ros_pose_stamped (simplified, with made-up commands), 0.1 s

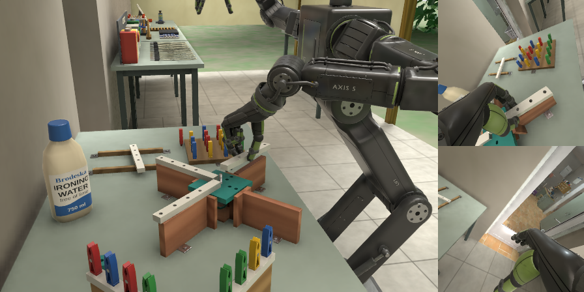R 352 -382 384, 0 0 -100, 100 0 0, 96, tips 15 -12 123, 21 106 124, 4 106 125, -13 107 122, -28 104 102. L 336 339 113, 0 0 -100, -74 67 0, 15, tips 15 -31 124, 24 -61 126, 6 -61 125, -11 -43 56, -22 -42 51. Base. Camera 456 1151 464, -7 -92 -38, -100 8 0
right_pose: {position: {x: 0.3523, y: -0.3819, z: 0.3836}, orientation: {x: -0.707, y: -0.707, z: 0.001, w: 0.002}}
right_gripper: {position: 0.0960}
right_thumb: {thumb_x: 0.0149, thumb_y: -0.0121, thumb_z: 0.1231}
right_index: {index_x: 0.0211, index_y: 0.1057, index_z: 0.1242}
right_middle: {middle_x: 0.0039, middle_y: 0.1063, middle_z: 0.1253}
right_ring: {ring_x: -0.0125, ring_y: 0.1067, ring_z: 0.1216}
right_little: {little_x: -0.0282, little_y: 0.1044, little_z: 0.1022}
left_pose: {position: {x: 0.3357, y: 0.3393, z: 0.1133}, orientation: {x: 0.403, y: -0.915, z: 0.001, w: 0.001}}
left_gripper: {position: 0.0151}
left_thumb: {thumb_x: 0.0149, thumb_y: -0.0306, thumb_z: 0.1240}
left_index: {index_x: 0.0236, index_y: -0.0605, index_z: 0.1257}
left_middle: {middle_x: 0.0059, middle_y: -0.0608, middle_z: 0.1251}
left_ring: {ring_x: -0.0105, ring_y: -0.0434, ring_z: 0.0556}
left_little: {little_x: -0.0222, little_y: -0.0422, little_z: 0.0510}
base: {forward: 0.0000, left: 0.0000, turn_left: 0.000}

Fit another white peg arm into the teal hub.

right_thumb: {thumb_x: 0.0149, thumb_y: -0.0120, thumb_z: 0.1231}
left_pose: {position: {x: 0.3348, y: 0.3381, z: 0.1027}, orientation: {x: 0.407, y: -0.913, z: 0.009, w: 0.005}}
left_gripper: {position: 0.0005}
left_thumb: {thumb_x: 0.0162, thumb_y: -0.0435, thumb_z: 0.1204}
left_index: {index_x: 0.0222, index_y: -0.0529, index_z: 0.1225}
left_middle: {middle_x: 0.0060, middle_y: -0.0547, middle_z: 0.1228}
left_ring: {ring_x: -0.0108, ring_y: -0.0437, ring_z: 0.0553}
left_little: {little_x: -0.0216, little_y: -0.0417, little_z: 0.0510}
